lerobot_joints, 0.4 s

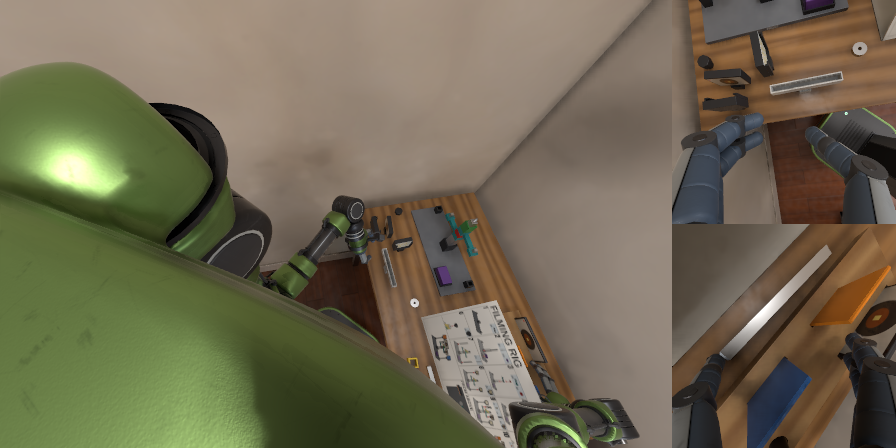R joints 56 22 42 -11 -83 -63, 353 -562 43, 34 24 -91, 93 4 36, 126, tips 0 -75 145, 12 74 147, -12 74 147. L joints -1 -11 104 35 -109 29, 405 120 180, 32 -26 -91, -84 -52 -15, 46, tips 0 32 145, 12 -30 146, -12 -30 146. Torso joints 825. Base. Camera 82 34 1030, 35 26 -90, 58 -81 0
{"right_j1.pos": 56.3, "right_j2.pos": 22.3, "right_j3.pos": 42.0, "right_j4.pos": -11.2, "right_j5.pos": -83.2, "right_j6.pos": -62.5, "right_grip.pos": 100, "right_thumb_x.pos": 0.0, "right_thumb_y.pos": -75.2, "right_thumb_z.pos": 145.3, "right_index_x.pos": 11.5, "right_index_y.pos": 74.0, "right_index_z.pos": 146.8, "right_middle_x.pos": -11.5, "right_middle_y.pos": 74.0, "right_middle_z.pos": 146.8, "left_j1.pos": -0.8, "left_j2.pos": -10.6, "left_j3.pos": 103.9, "left_j4.pos": 34.9, "left_j5.pos": -109.4, "left_j6.pos": 29.3, "left_grip.pos": 36, "left_thumb_x.pos": 0.0, "left_thumb_y.pos": 32.3, "left_thumb_z.pos": 145.4, "left_index_x.pos": 11.5, "left_index_y.pos": -30.3, "left_index_z.pos": 146.3, "left_middle_x.pos": -11.5, "left_middle_y.pos": -30.3, "left_middle_z.pos": 146.0, "t1.pos": 825.2, "forward.pos": 0.0, "left.pos": 0.0, "turn_left.pos": 0.0}

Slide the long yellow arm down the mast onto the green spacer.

{"right_j1.pos": 50.3, "right_j2.pos": 20.5, "right_j3.pos": 45.0, "right_j4.pos": -9.1, "right_j5.pos": -85.1, "right_j6.pos": -57.4, "right_grip.pos": 100, "right_thumb_x.pos": 0.0, "right_thumb_y.pos": -75.0, "right_thumb_z.pos": 145.4, "right_index_x.pos": 11.5, "right_index_y.pos": 74.0, "right_index_z.pos": 146.9, "right_middle_x.pos": -11.5, "right_middle_y.pos": 73.5, "right_middle_z.pos": 147.1, "left_j1.pos": -0.8, "left_j2.pos": -10.6, "left_j3.pos": 103.9, "left_j4.pos": 34.9, "left_j5.pos": -109.4, "left_j6.pos": 29.3, "left_grip.pos": 36, "left_thumb_x.pos": 0.0, "left_thumb_y.pos": 32.3, "left_thumb_z.pos": 145.4, "left_index_x.pos": 11.5, "left_index_y.pos": -30.5, "left_index_z.pos": 146.2, "left_middle_x.pos": -11.5, "left_middle_y.pos": -30.4, "left_middle_z.pos": 146.0, "t1.pos": 825.2, "forward.pos": 0.0, "left.pos": -0.1, "turn_left.pos": 0.0}
